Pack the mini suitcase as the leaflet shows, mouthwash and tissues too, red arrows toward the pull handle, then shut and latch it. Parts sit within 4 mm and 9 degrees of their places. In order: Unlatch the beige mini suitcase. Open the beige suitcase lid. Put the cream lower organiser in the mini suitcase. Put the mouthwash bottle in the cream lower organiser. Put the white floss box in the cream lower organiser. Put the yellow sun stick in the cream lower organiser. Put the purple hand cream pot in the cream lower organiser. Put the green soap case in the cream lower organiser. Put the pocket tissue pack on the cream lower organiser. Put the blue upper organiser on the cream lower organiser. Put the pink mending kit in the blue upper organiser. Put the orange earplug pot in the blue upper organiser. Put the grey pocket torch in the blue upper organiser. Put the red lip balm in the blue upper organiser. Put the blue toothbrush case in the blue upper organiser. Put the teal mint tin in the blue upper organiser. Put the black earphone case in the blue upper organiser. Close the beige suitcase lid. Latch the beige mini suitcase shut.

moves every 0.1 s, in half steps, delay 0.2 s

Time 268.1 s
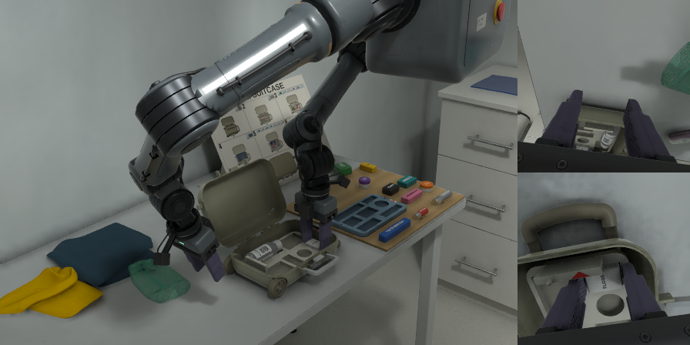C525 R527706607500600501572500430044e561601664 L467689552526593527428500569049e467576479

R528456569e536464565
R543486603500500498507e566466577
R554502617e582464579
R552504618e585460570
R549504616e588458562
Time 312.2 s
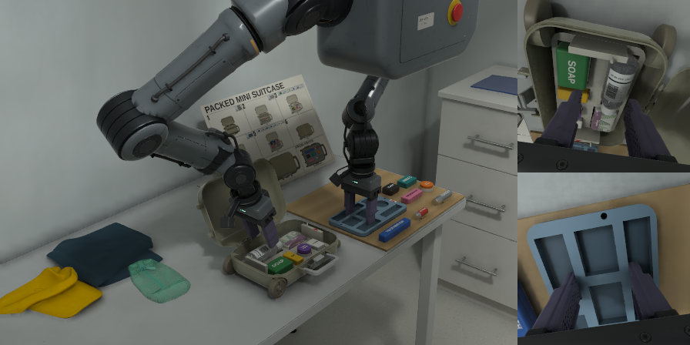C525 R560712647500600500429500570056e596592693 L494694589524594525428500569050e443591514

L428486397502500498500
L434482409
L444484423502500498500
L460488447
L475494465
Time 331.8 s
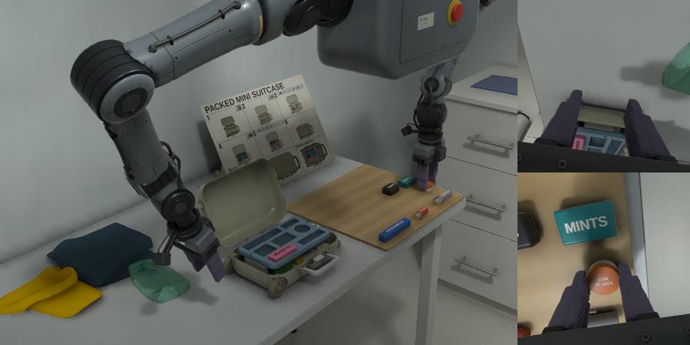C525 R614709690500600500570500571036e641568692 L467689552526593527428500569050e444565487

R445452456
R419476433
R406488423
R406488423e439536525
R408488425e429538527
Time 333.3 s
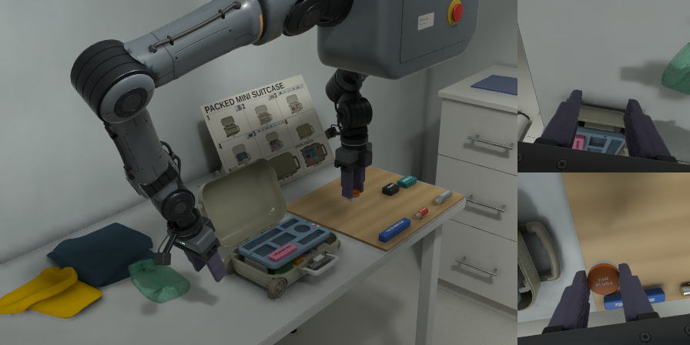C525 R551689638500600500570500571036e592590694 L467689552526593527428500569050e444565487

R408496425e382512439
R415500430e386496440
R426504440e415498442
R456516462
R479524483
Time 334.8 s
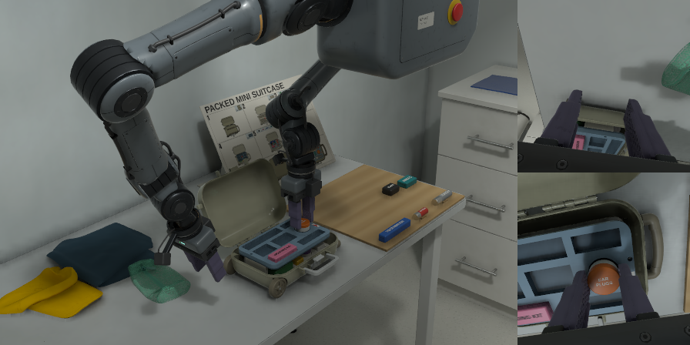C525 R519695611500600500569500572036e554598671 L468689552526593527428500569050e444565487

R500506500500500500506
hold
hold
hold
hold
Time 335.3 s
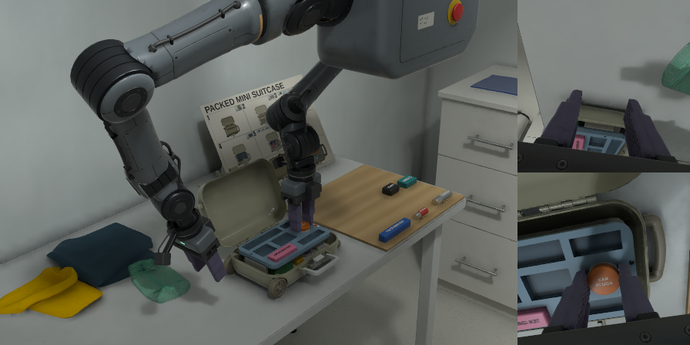C525 R519696611500600500569500572037e554599670 L467689552526593527428500569050e444565487

hold
hold
R502484502
R509468505500500500506
R535468521
R564476539500500500514
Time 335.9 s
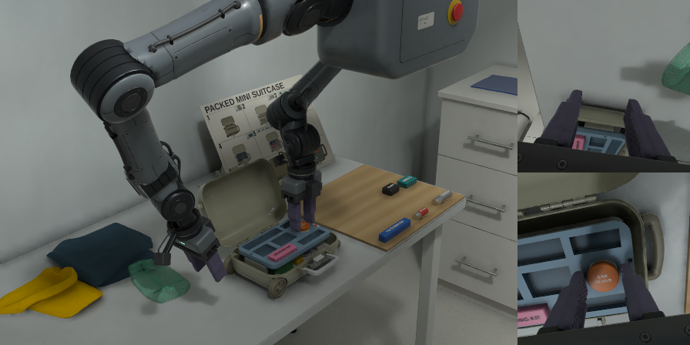C525 R519694611500600500569500572042e555599671 L467689552526593527428500569050e444565487

R589488556
R602500562500500500511
R606506563
R608510563500500498506e607470557
R607512565e613464550
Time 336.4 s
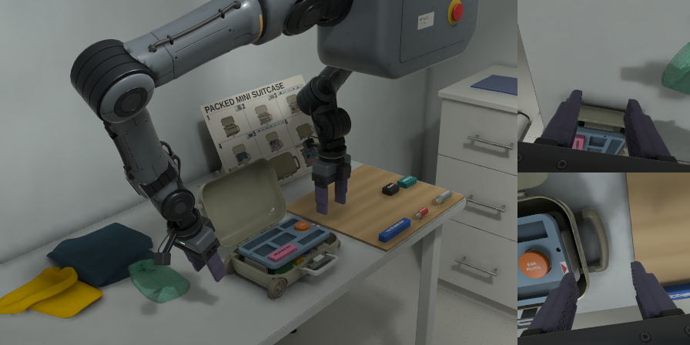C525 R541690624500600500569500572062e571595685 L467689552526593527428500569050e444565487

R605512565500500500505e621458541
R606512563e628452530
R606512563500500500506e638450516
R606512563e649454496
R608514563500500500505e641450483
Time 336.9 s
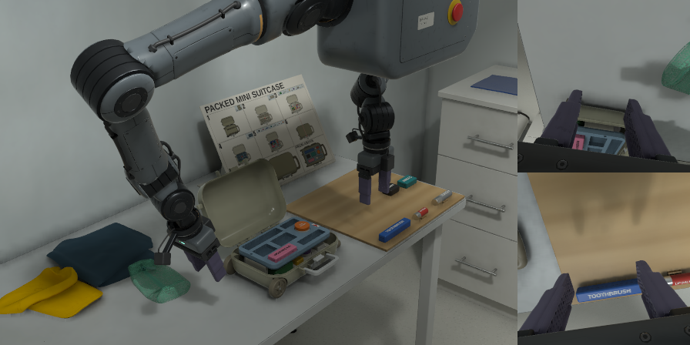C525 R571693642500600500570500572079e603584697 L467689552526593527428500569050e444565487

R608514563e625446473
R605512565500500502506e607444470
R605512565
R604514563500500500503
R591516555
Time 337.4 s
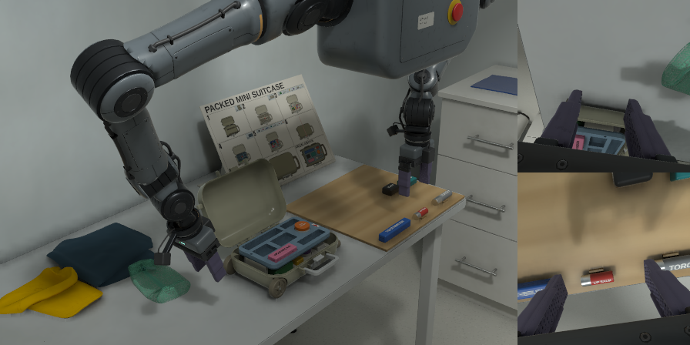C525 R601697660500600500570500572090e639570692 L467689552526593527428500569050e444565487

R573520546
R547526527
R520528511
R502518502
R500506500
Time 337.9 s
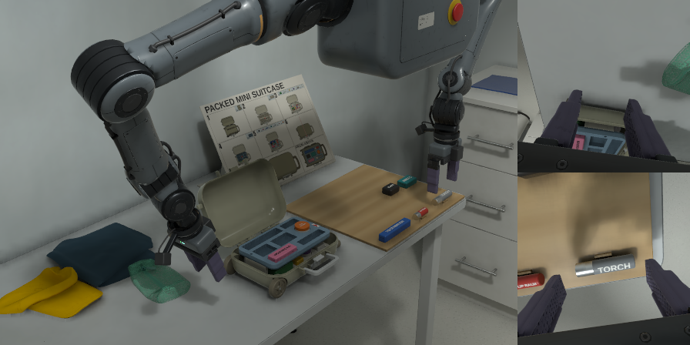C525 R620703672500600500570500572093e649563688 L468689552526593527428500569050e444565487

hold
hold
R500512498
R502524498
R502526498
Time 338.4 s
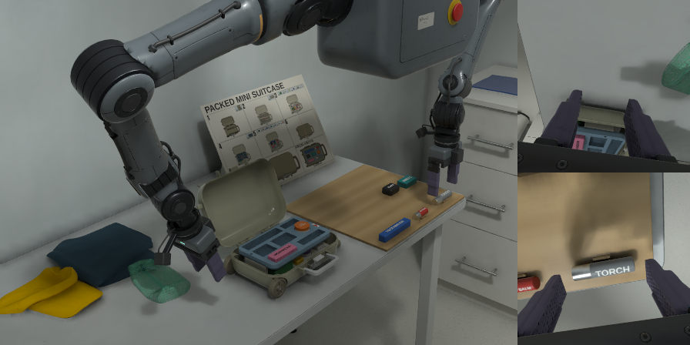C525 R621705673500600500570500572093e648565688 L468689552526593527428500569050e444565487

R500522500500500502479
R500516500
R500508502
R500502500
hold
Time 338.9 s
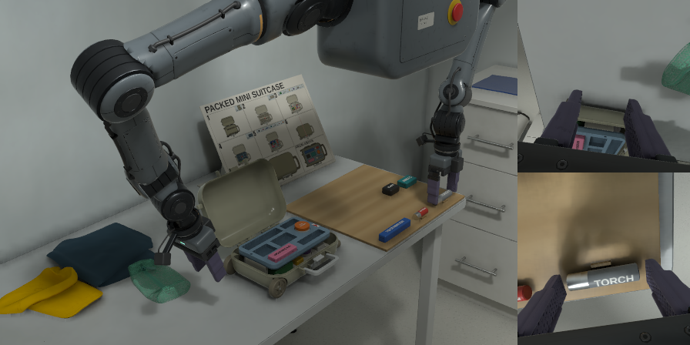C525 R621711672499600500570500572093e645570689 L468689552526593527428500569050e444565487

hold
hold
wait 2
R500482500500500498504
R500462498
R491444495
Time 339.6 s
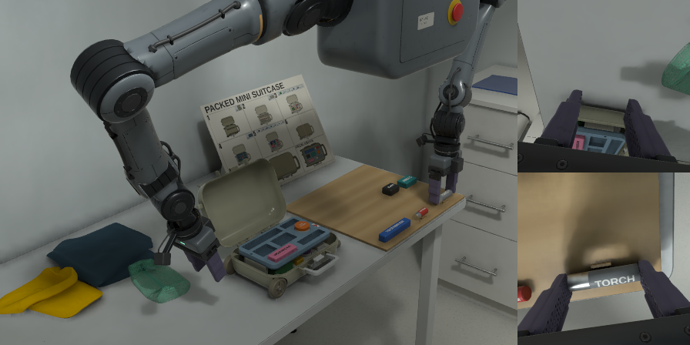C525 R621711672499600500570500572079e645570689 L467689552526593527428500569050e444565487

R475436483
R446452460
R418474439
R405486429
R405488429
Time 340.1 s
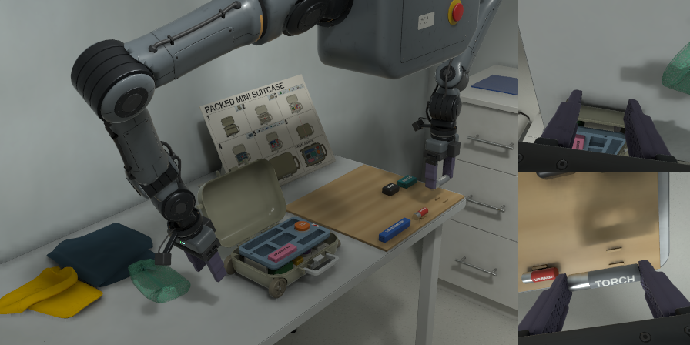C525 R615697668500600500570500571079e650562687 L468689552526593527428500569050e444565487

R407488429
R407486429
R405486429
R405488431
R405488429e382574495
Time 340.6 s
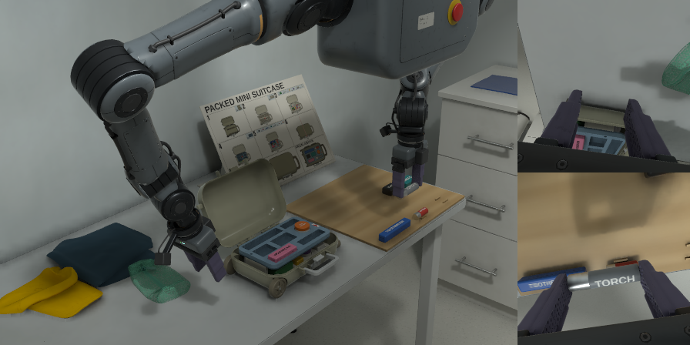C525 R588693648500600500570500572079e634577693 L468689552526593527428500569050e444565487

R405488429e370572485
R403488431
R405488431
R407490429e365546449
R407494429500498500500e343512450
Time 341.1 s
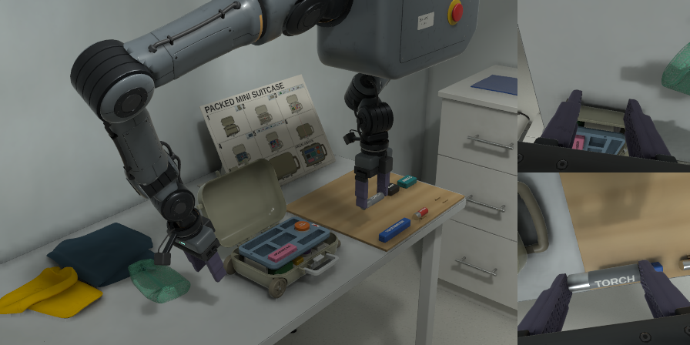C525 R562690628500600500570500572079e602596689 L467689552526593527428500569050e444565487

R405498429e329480452
R405500431500500500500e340466445
R414500436e384478438
R429504444e419486441
R456514464e447488457
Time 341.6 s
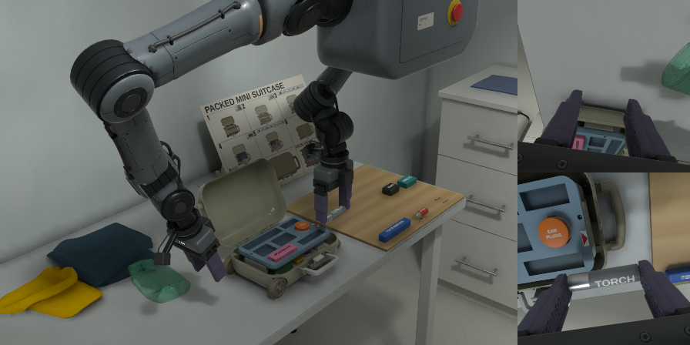C525 R535688609500600500569500572079e559598675 L467689552526593527428500569050e444565487

R478522485e474494477
R492516497e493500491
Re500502498
hold
hold
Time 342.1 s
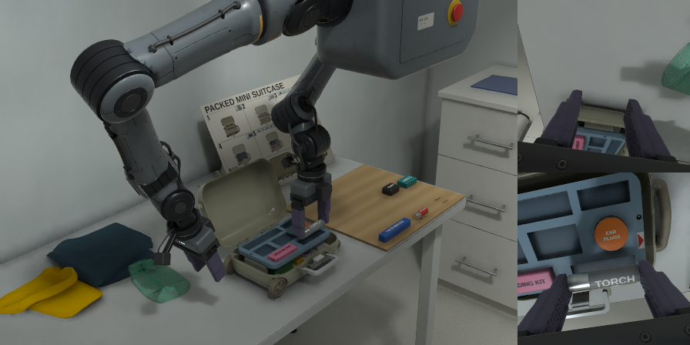C525 R524692600500600500569500572079e546596665 L468689552526593527428500569050e444565487

R500508500
R500514500
R500516500
R498514502
R500512500
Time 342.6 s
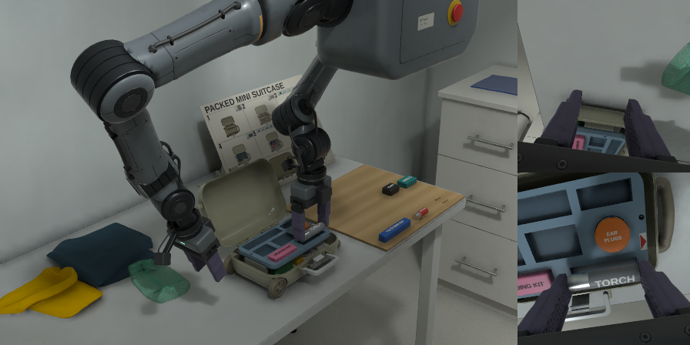C525 R524694600500600500569500572079e547597665 L468689552526593527428500569050e444565487

R500512500502500500510
R500508500502500500505
hold
hold
hold
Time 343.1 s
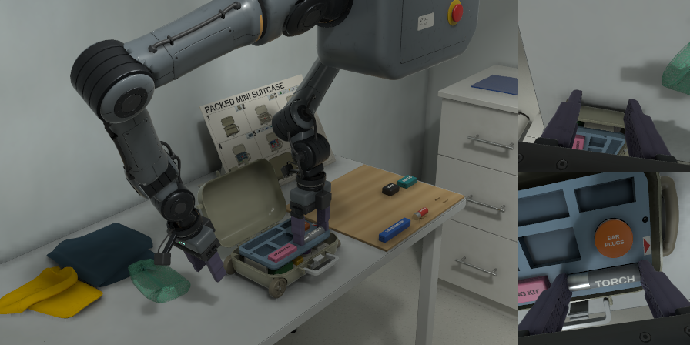C525 R524697600500600501569499572079e547598664 L467689552526593527428500569050e444565487

hold
hold
hold
R502482502500502500500
R509464505500508500500
R527466518500532500500
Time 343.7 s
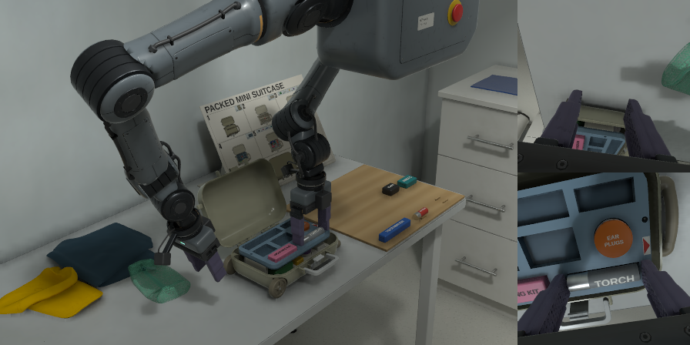C525 R524696600500600501570499572084e547598664 L467689552526593527428500569050e444565487

R547478531500556500496
R560490538500568500500
R562498539500572500494
R562502539500572500500
R563502541500574500500
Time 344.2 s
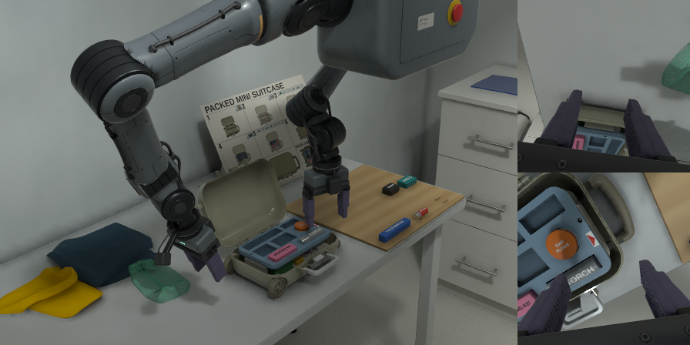C525 R535690607500600500594500535078e557599673 L468689552526593527428500569050e444565487

R563504541500574500500
R564506539500572500497e586498534
R562508539500574500500
R560510540500574500500
R562510539500572500500
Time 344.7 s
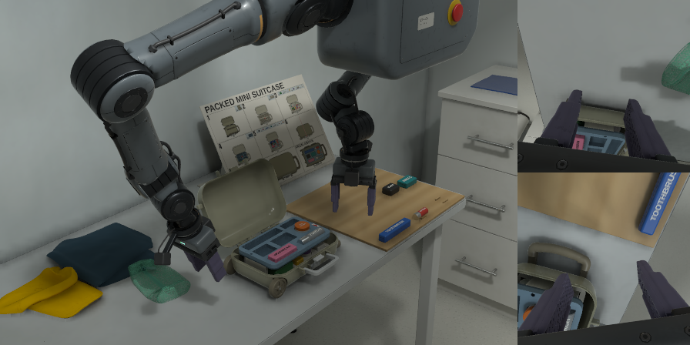C525 R552691619500600500594500465075e580601683 L467689552526593527428500569050e444565487

R564510539500572500497
R563512541500572500500e599470516
R561512542500572502500e597464512
R560512540500574502500e596462506
R564512539500574500500e589462499
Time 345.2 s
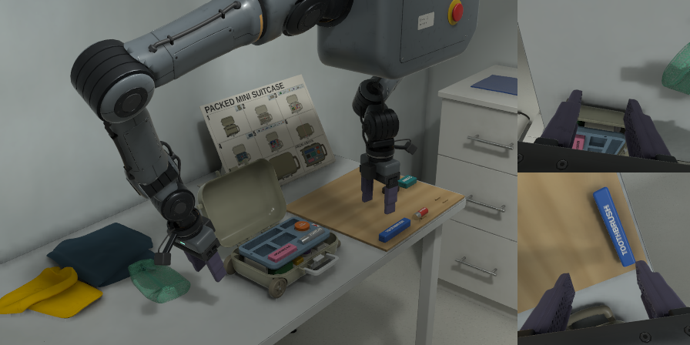C525 R570694630500600500548500412072e608596689 L468689552526593527428500569050e444565487

R562510539500572500500e582458496
R560510540500572502496e576458493
R560512540500572502500e570458492
R562514539500572500495e559462489
R558516538500570500500e547464491
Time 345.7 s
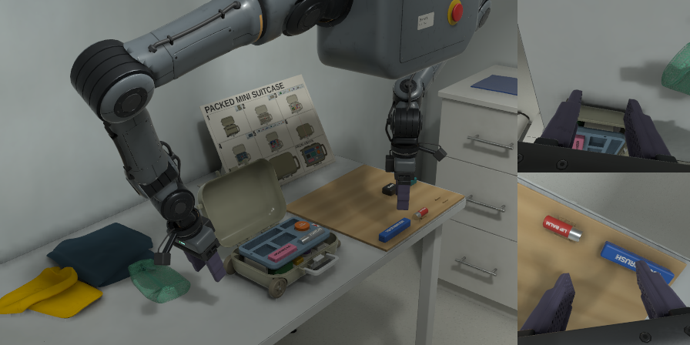C525 R587697641500600501478501402072e632585689 L467689552526593527428500569050e444565487

R552522535500562502500
R536528523500542502500
R518528510500520500500
R502518502
hold
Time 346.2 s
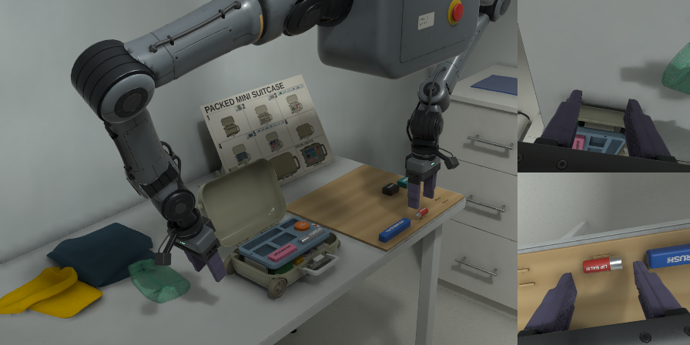C525 R601703650500600501431500428067e643578686 L468689552526593527428500569050e444565487

R502500502500500500500
hold
R500502500
R500512498
R502520498
